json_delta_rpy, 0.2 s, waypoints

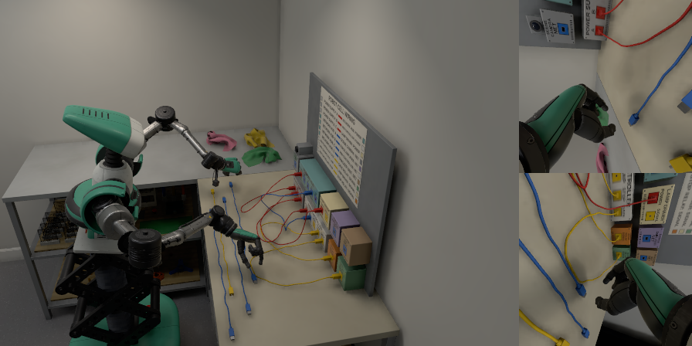R 548 -364 66, 11 -69 -71, 99 15 0, 17, tips 15 25 125, 15 70 126, 7 43 74, -10 40 66, -21 39 60. L 564 277 82, 5 70 -71, -100 7 -1, 17, tips 15 -24 125, 15 -70 126, 6 -43 74, -10 -40 66, -22 -39 60. Base. Camera 335 -1532 1091, 17 86 -48, 98 -20 -1

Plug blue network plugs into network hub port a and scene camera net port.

{"right": {"position": {"x": -2.7, "y": -5.4, "z": -23.4}, "rotation": {"roll": 0.0, "pitch": 0.0, "yaw": -2.5}, "index": {"index_x": -0.1, "index_y": -0.4, "index_z": 0.0}, "middle": {"middle_x": -0.1, "middle_y": 0.1, "middle_z": 0.2}, "ring": {"ring_x": 0.0, "ring_y": -0.1, "ring_z": 0.0}, "little": {"little_x": 0.8, "little_y": 0.3, "little_z": -0.7}}, "left": {"position": {"x": -3.4, "y": 10.8, "z": -33.3}, "rotation": {"roll": 0.5, "pitch": 0.1, "yaw": 2.5}, "thumb": {"thumb_x": -0.1, "thumb_y": -0.1, "thumb_z": 0.0}, "index": {"index_x": -0.1, "index_y": 0.5, "index_z": -0.1}, "middle": {"middle_x": -0.4, "middle_y": -0.3, "middle_z": -0.3}, "ring": {"ring_x": -0.1, "ring_y": -0.4, "ring_z": -0.2}, "little": {"little_x": 0.5, "little_y": -0.1, "little_z": -0.7}}, "base": {"forward": -0.1, "left": 0.2, "turn_left": 0.0}}
